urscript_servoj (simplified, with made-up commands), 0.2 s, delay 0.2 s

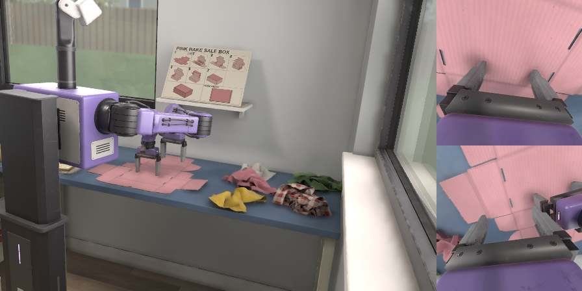R joints 83 33 91 88 -63 -105 83, 542 -128 110, 0 -1 -100, -8 100 0, 94. L joints 76 12 84 73 -73 -93 101, 527 5 15, 1 0 -100, -19 98 0, 94. Torso joints 757. Base. Camera -900 -1067 629, 87 43 -25, 46 -89 7
right: servoj([1.4428, 0.5830, 1.5880, 1.5292, -1.0928, -1.8407, 1.4506])
right: rq_move(1)
left: servoj([1.3270, 0.2175, 1.4692, 1.2736, -1.2801, -1.6183, 1.7688])
left: rq_move(0)
set_torso([0.757])
set_base([0.000, 0.000, 0.0000])

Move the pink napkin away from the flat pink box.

right: servoj([1.4449, 0.6296, 1.5815, 1.5609, -1.0948, -1.8293, 1.4646])
right: rq_move(0)
left: servoj([1.3009, 0.1667, 1.4861, 1.2191, -1.2992, -1.6249, 1.7476])
set_base([0.000, 0.000, 0.0483])
